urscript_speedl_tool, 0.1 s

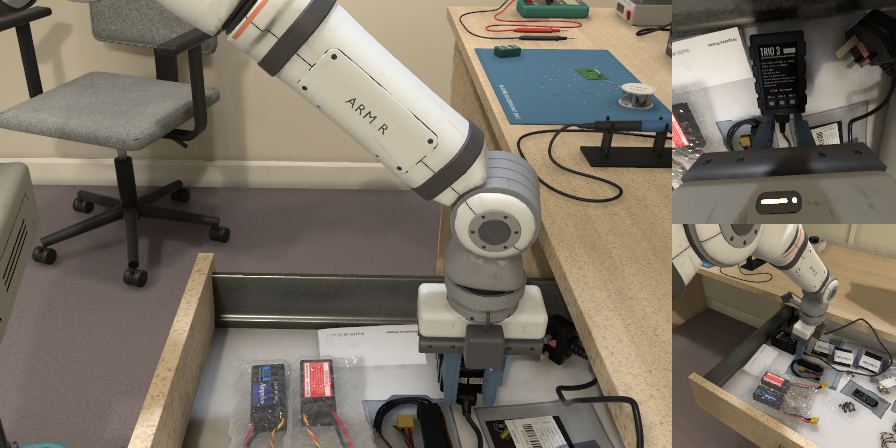R 134 503 565, 1 99 12, 100 -1 -4, 27. Camera 522, 0 49 87, 100 0 0

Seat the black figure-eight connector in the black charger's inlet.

speedl(in_tool([-0.004, 0.001, -0.027, 0.01, 0.22, 0.00]), a=5)
rq_move(103)
